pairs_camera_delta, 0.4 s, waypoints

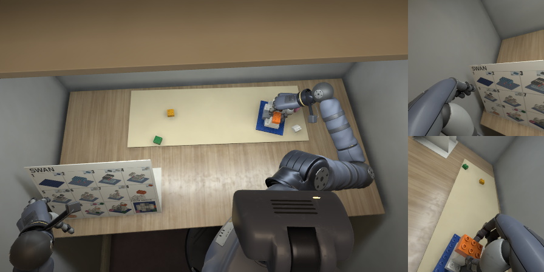R 314 -88 1084, -3 40 92, -97 -22 7, 15, tips 15 26 124, 15 67 125, 7 45 63, -10 42 56, -22 42 51. L -416 226 719, -2 37 93, 74 63 -24, 96, tips 15 12 123, 21 -106 124, 4 -106 125, -13 -107 122, -28 -104 102. Camera 1098, 2 -37 -93

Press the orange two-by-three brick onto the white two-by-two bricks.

R: position x=+0 y=+0 z=-1 rotation rx=+0.0 ry=+0.1 rz=+0.0 grip=+4 thumb thumb_x=+0 thumb_y=-3 thumb_z=+0 index index_x=+0 index_y=+3 index_z=+0 middle middle_x=+0 middle_y=+0 middle_z=+0 ring ring_x=+1 ring_y=+0 ring_z=+1 little little_x=+1 little_y=+0 little_z=+0 | L: position x=+0 y=-1 z=+0
